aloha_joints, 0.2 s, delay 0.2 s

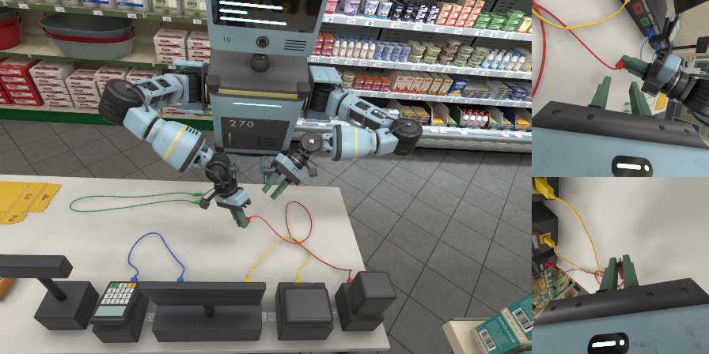R joints 133 25 -124 112 79 -38 131, 490 -35 931, 28 37 -89, -56 -69 -46, 11. L joints 114 48 -101 142 36 -51 128, 414 52 1002, 52 -60 -61, 2 -71 71, 34. Torso joints 438. Base. Camera 1048 -44 1665, -73 9 -68, 3 100 9
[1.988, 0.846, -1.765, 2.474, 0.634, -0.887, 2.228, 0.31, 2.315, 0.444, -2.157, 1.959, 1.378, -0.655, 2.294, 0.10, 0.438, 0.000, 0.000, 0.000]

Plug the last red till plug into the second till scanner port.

[1.957, 0.801, -1.771, 2.424, 0.601, -0.881, 2.237, 0.31, 2.127, 0.601, -1.995, 1.879, 1.695, -0.552, 1.471, 0.00, 0.439, 0.000, 0.000, 0.000]
